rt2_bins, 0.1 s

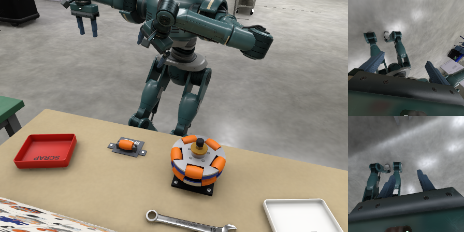R 327 -262 1019, 0 -1 -100, 17 -99 1, 58. L 346 91 1019, -25 -51 -82, -9 -83 55, 110. Base. Camera 1036 596 1369, -69 -39 -61, -52 86 5

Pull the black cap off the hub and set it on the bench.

0 128 128 128 128 128 128 119 133 136 124 145 116 118 0 128 128 128
